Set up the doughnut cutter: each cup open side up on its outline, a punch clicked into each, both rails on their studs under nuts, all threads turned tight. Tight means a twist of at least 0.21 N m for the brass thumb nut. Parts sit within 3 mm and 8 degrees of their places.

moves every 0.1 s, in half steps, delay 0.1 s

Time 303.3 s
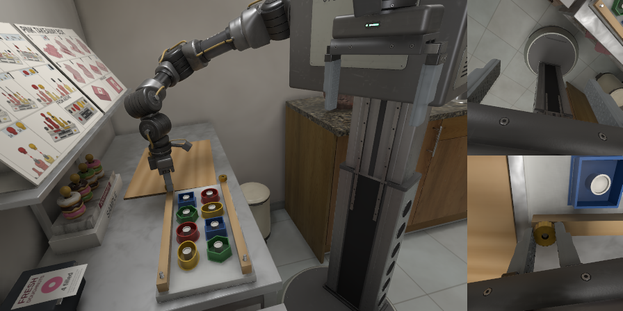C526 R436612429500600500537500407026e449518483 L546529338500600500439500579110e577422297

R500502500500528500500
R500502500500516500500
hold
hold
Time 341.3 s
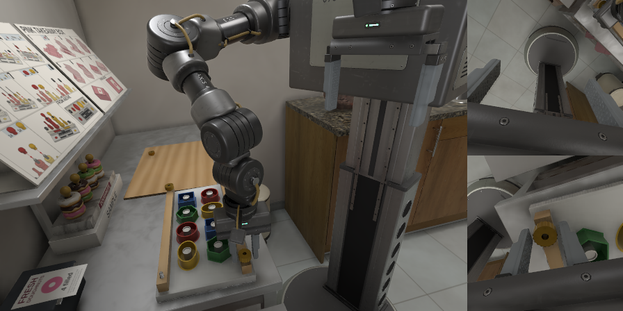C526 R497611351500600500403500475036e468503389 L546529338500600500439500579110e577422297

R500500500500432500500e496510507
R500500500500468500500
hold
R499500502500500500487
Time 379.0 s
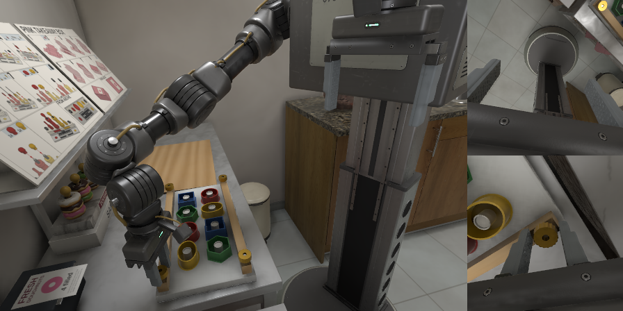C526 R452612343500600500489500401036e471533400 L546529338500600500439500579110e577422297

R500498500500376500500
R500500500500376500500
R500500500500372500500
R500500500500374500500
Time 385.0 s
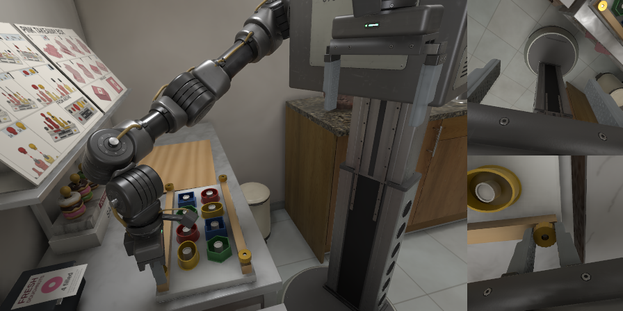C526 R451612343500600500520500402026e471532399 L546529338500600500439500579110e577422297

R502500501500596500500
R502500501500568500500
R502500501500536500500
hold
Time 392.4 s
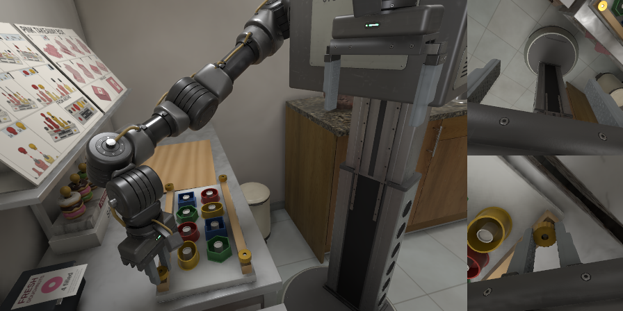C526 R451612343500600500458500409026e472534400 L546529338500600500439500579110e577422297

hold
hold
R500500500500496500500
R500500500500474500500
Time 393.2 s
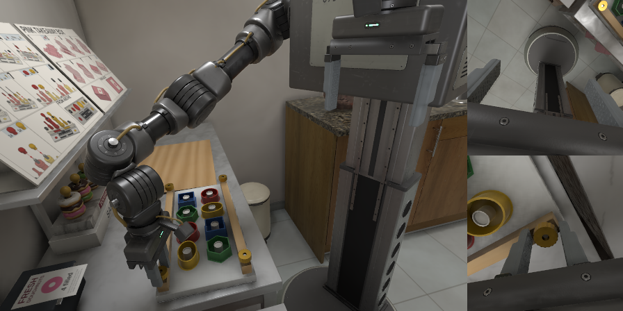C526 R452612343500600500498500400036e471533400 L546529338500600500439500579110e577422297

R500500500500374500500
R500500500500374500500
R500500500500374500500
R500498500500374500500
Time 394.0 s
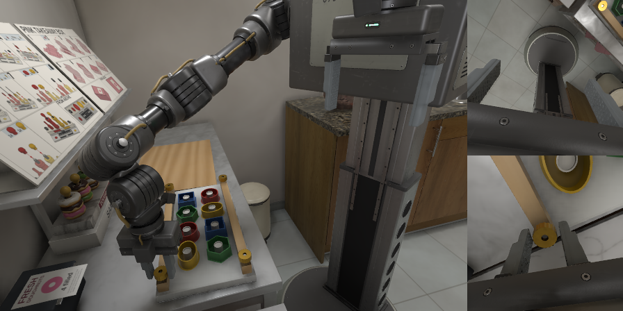C526 R451612343500600500600500506036e469528399 L546529338500600500439500579110e577422297

R500500500500374500500
R500500500500376500500
R500500500500374500500
R502498501500374500500
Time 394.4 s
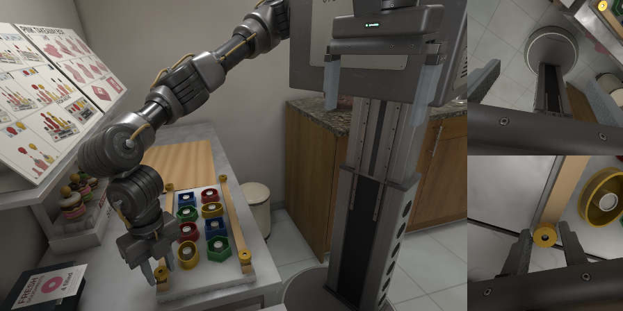C526 R452612343500600500563500578036e468525398 L546529338500600500439500579110e577422297

R500498500500374500500
R500500500500374500500
R500500500500374500500
R500498500500376500500
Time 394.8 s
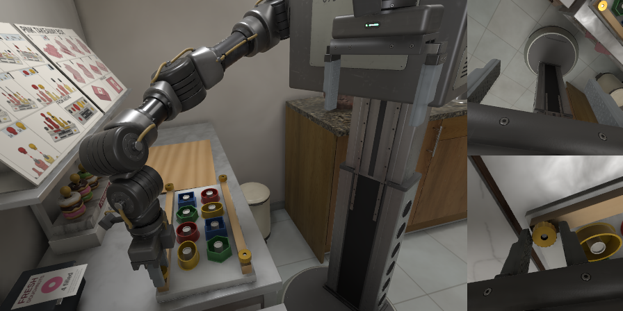C526 R452612343500600500485500599036e467522398 L546529338500600500439500579110e577422297

R500500500500376500500
R500500500500386500500e495474493
R500500500500404500500
R500498500500438500500
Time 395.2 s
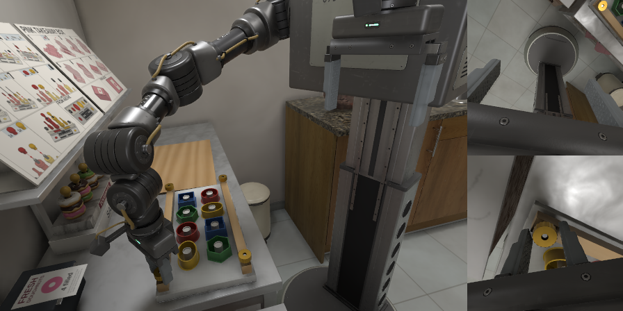C526 R452612343500600500419500559036e466519396 L546529338500600500439500579110e577422297

R501500498500470500500
hold
R500500500500500500464
hold
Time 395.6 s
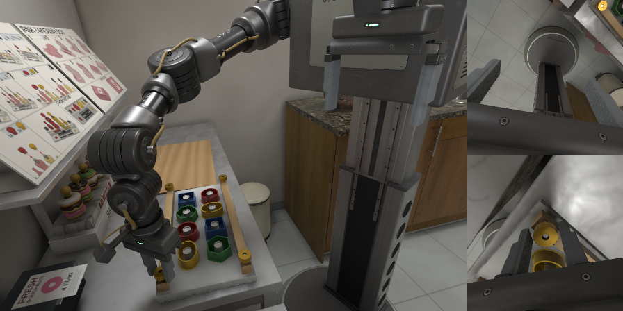C526 R452612343500600500409500541036e466516396 L546529338500600500439500579110e577422297

hold
hold
R500500500500502500500
R500500500500524500500
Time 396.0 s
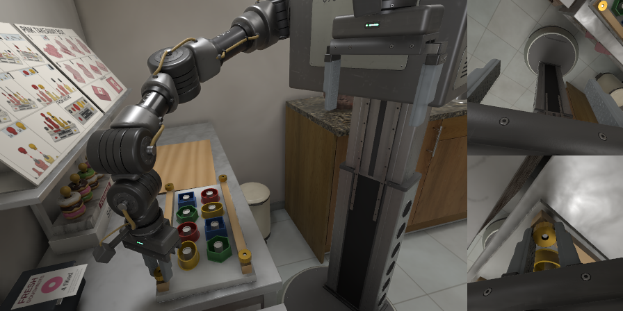C526 R451612343500600500409500542026e466516396 L546529338500600500439500579110e577422297

R500500500500554500500
R500500500500586500500
R500500500500608500500
R500500500500622500500
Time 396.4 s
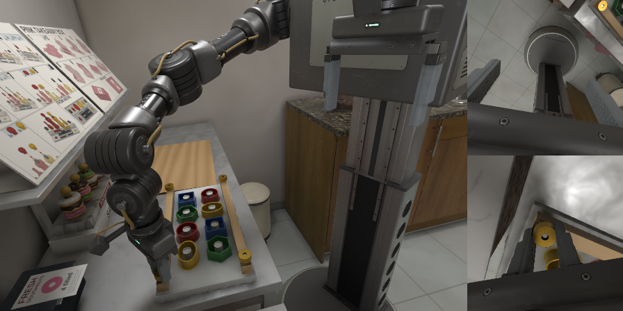C526 R451612343500600500432500573026e466518396 L546529338500600500439500579110e577422297

R500500500500626500500
R500500500500626500500
R500500500500626500500
R500500500500624500500
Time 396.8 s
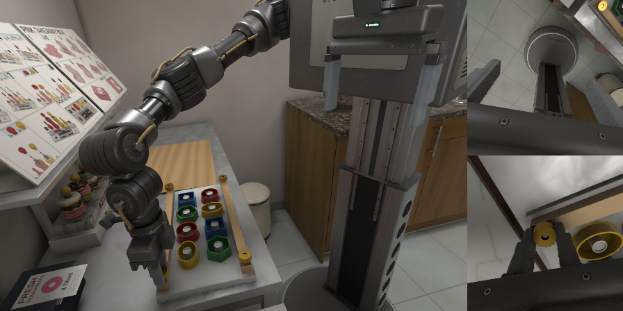C526 R452612343500600500508500600026e467522397 L546529338500600500439500579110e577422297

R500500500500626500500
R502500501500624500500
R502500501500626500500
R502500501500626500500
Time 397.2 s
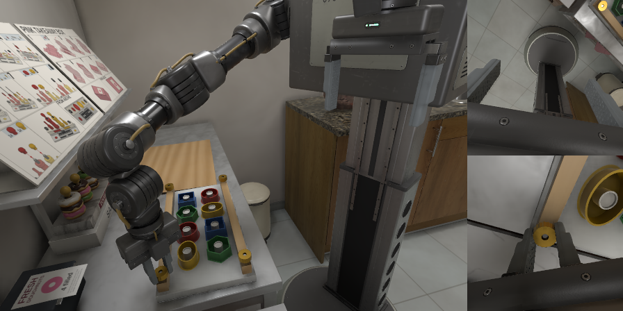C526 R451612343500600500579500562026e468525398 L546529338500600500439500579110e577422297

R502500501500628500500
R502500501500626500500
R502500501500626500500
R502500501500624500500
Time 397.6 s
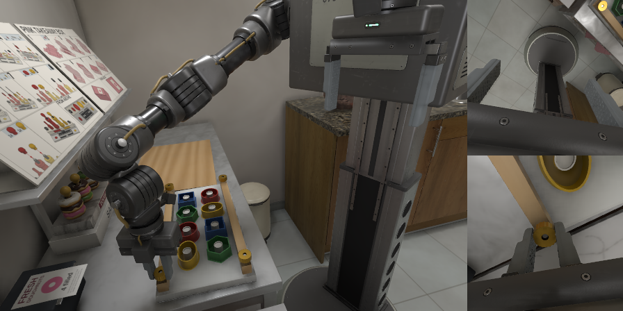C526 R451612343500600500598500482026e469528399 L546529338500600500439500579110e577422297

R502500501500622500500
R502500501500612500500
R502500501500596500500
R502500501500574500500
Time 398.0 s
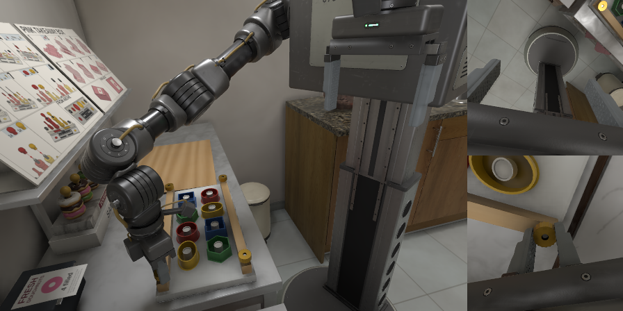C526 R451612343500600500559500419026e470531399 L546529338500600500439500579110e577422297

R502500501500558500500
R502500501500534500500
hold
R502500501500506500500
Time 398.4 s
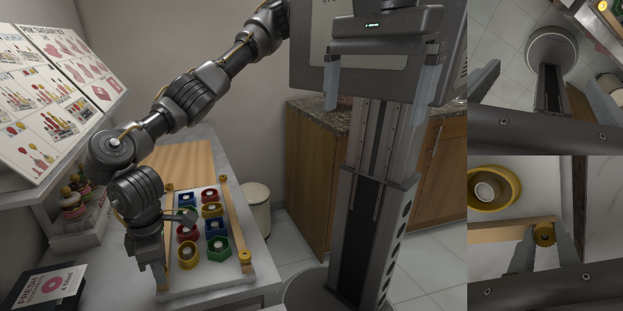C526 R451612343500600500529500404026e471532400 L546529338500600500439500579110e577422297

hold
hold
R502500501500500500510
hold
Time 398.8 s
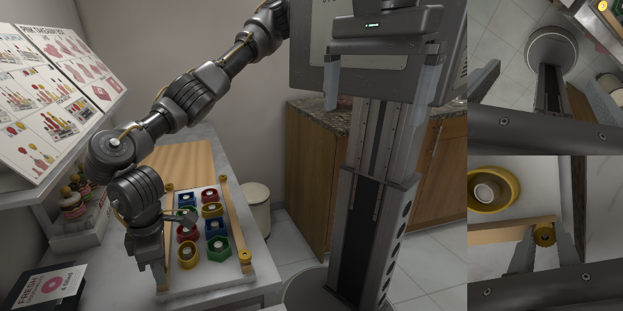C526 R451612343500600500528500404026e471532400 L546529338500600500439500579110e577422297

hold
R500498500
R500494500
R498484499
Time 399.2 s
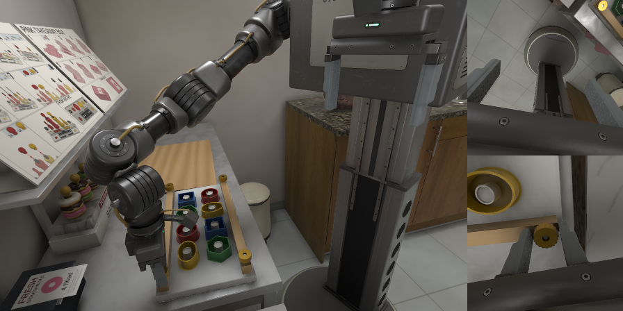C526 R452612343500600500528500404036e471532400 L546529338500600500439500579110e577422297

R498472493497500500500e484470497
R500468497500500500500e474448497
R500470503e474448497
R499464510e471450507
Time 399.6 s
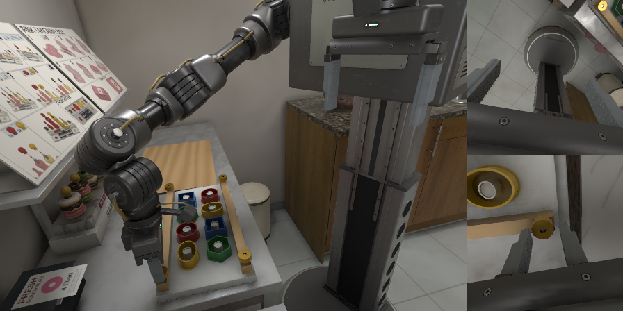C526 R451607343499600499528500404036e468528399 L546529338500600500439500579110e577422297

R497444519e455440525
R494432542500500500540e439432548
R491436573501500498540e430438577
R486448598500500497540e428446599
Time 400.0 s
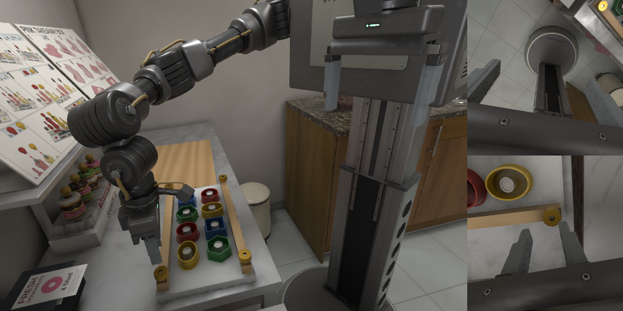C526 R451597348499600500528500404041e460517403 L546529338500600500439500579110e577422297

R484462609500500497532e434448607
R484470606e445444603
R487474593e458442590
R490478578e471452569
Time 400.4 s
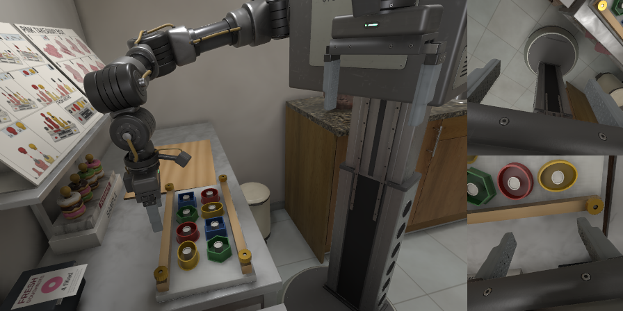C526 R448590368500600500528500404080e447506423 L546529338500600500439500579110e577422297

R493484555
R496490533
R497496516
hold
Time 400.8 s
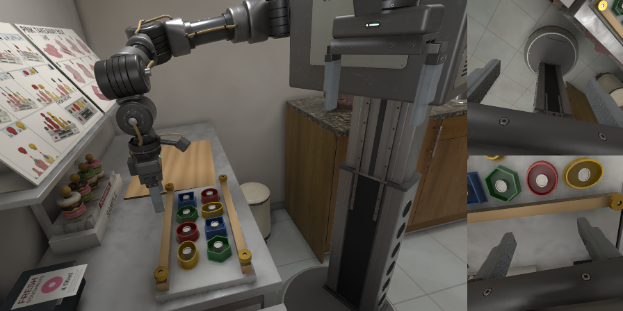C526 R447587378500600500528500404080e443500434 L546529338500600500439500579110e577422297

hold
hold
hold
hold
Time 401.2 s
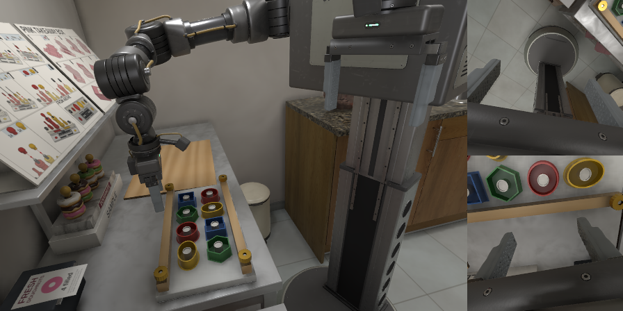C526 R446587378500600500528500404080e443500435 L546529338500600500439500579110e577422297

hold
hold
hold
hold
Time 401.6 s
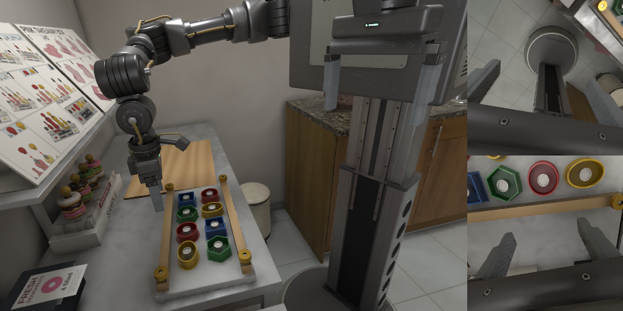C526 R446587378500600500528500404080e443500435 L546529338500600500439500579110e577422297

hold
hold
hold
hold
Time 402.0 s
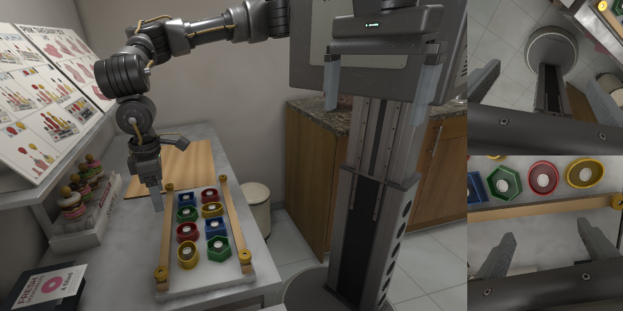C526 R446587378500600500528500404080e443500435 L546529338500600500439500579110e577422297

done
